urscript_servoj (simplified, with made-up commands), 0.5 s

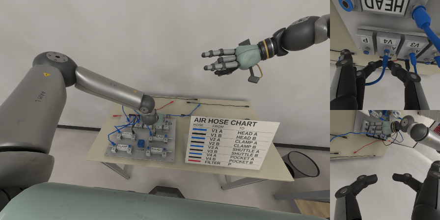R joints 121 62 -101 106 -47 38 43, 559 -146 1315, 20 76 -62, -52 62 59, 31, tips 0 -25 129, 23 102 130, 0 23 130, -23 102 129. L joints 100 24 -125 115 -53 -37 87, 551 98 957, 54 -4 -84, -1 100 -6, 7, tips 0 13 145, 23 -84 143, 0 -11 147, -23 -78 146. Torso joints 830. Base. Head 6 49. Camera 133 6 1553, 65 7 -76, 10 -99 0
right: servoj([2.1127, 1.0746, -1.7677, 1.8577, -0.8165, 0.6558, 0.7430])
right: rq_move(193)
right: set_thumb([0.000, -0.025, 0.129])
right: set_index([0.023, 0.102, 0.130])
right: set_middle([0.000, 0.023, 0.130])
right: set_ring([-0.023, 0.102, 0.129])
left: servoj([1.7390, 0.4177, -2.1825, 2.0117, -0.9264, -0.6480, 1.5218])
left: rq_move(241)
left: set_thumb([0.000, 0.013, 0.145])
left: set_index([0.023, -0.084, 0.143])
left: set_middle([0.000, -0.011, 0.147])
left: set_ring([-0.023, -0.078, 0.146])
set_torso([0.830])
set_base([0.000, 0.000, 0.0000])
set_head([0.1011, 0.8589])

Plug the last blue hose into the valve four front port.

right: rq_move(192)
right: set_index([0.023, 0.103, 0.129])
right: set_middle([0.000, 0.024, 0.130])
left: servoj([1.7238, 0.4150, -2.1867, 1.9976, -0.9124, -0.6562, 1.5072])
left: rq_move(255)
left: set_thumb([0.000, 0.006, 0.141])
left: set_index([0.023, -0.088, 0.141])
left: set_middle([0.000, 0.001, 0.141])
set_base([0.000, 0.000, 0.0003])
set_head([0.1025, 0.8564])
